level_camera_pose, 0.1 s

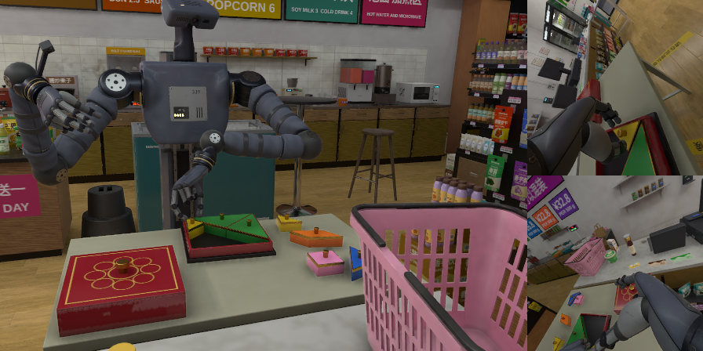R -401 138 1014, 84 50 20, 18 9 -98, 96, tips 15 -12 123, 23 106 124, 6 106 125, -10 40 66, -21 39 59. L -196 415 1135, 22 93 -31, 82 -1 57, 30, tips 15 -23 124, 24 -68 125, 7 -69 125, -10 -40 59, -22 -40 54. Base. Camera 482, 0 25 97, 100 -2 0
R400535504584550520518509402096t500500500i500500500m500500500r500500500l500500500 L451604534522593469582499557030t500500500i500500500m500500500r500500500l500500500 B500500500

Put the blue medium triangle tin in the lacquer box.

Rr500499500 L451604534522593469582499557036t500503501i500496500m500496500r500500504l501501504
